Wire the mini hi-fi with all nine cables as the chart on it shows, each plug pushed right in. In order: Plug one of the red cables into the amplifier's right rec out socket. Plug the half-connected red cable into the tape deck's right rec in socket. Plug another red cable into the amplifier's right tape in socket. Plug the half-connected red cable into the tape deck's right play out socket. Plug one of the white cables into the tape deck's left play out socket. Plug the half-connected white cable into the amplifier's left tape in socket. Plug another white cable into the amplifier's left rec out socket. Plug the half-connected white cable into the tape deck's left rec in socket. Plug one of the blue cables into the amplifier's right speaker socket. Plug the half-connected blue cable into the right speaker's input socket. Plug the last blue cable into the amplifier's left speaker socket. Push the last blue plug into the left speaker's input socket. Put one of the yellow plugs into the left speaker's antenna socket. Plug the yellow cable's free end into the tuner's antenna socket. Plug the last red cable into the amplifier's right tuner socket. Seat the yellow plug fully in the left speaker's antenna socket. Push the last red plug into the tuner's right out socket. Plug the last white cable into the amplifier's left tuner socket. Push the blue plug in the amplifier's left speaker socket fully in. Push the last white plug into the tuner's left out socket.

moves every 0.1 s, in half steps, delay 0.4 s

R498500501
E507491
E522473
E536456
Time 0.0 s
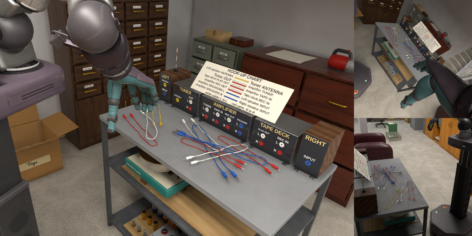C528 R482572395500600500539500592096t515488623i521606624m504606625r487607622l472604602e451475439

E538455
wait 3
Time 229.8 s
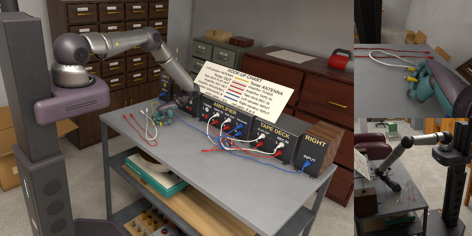C528 R496674569484596476401486510005t518532605i518561608m506544574r490540566l478539560e480564553

Rt500507497i502491494m500500497r500501498l501501498
Rt501513494i503486490r500500497
R497498497t501514494i503485491m500500497r500500497l501500497
R496492496t501515493i503485491m500500497r500500497l501500497
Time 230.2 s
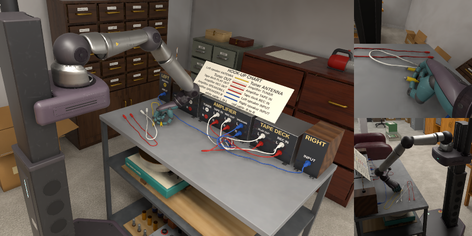C528 R496674569484596476401487510002t518534605i518558609m506544574r490540566l478539560e480564553

R496484496m500500497r500500497
R496474496500504500500t501513493i503487492m500500497r500500497l500500498
R491460497500514500500t500509495i502491495m500500497r500500497l500500498
R486448495500528500500t499506497i501493497m500500497l500500498
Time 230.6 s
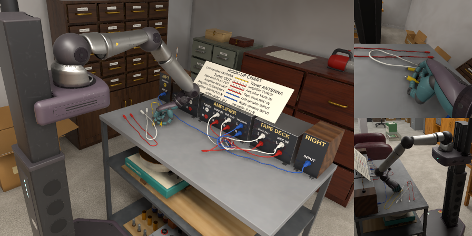C528 R496674569484596476401486510000t519535605i519556607m506544571r490540563l479540558e480564553

R476444491500546500500m500500497r500501497l500501498
R467444488500564497500t500506497m500500497l500501498
R460452487500576497500m500501498
R459458485499582499500
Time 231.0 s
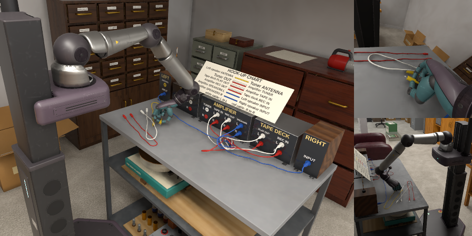C528 R495671569484596476402486512000t519535606i519556607m506544567r490540560l479540554e480561554

R457466484499584499500m500501499r500501499l500501499e508412457
R457472484497584497500e506418456
R456476483497584497500
R454478484496584499500t500507496r499502499
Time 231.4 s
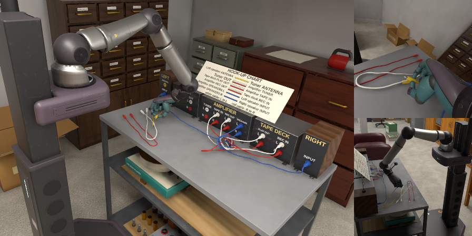C528 R490663568478596482410487541000t518535606i519556608m506544564r490541557l478541552e480546551

R456480485497584500500t501509495i502492495
R460482490497580500500t500508496
R472488492499558499500t501509495i502491495
R484492493499534499500t500508496i501493496
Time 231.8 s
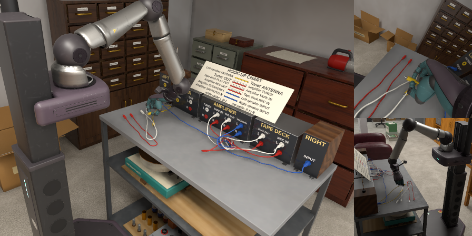C528 R483658566473596492437489577001t518535606i519556608m506545563r490542556l478542551e481533545

Rt501509495i501491495
Rt500507496i500493496
hold
hold
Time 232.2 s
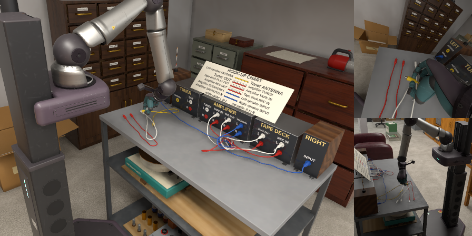C528 R476655565472596503478490597000t518535606i520556608m506545563r490543556l478542551e481524538

R489494503500526500500
R480490506499552501500
R475486512497572500500
R475484515497580500500
